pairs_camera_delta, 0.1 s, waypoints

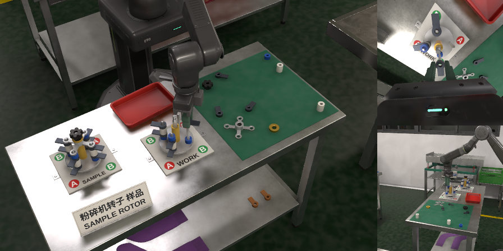R -3 -16 1333, 4 67 74, 24 -72 65, 22. Base. Camera 1802, -3 -68 -73

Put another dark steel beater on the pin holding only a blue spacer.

position x=+0 y=+6 z=+5 grip=-6 | base forward=+0 left=+0 turn_left=+0.0
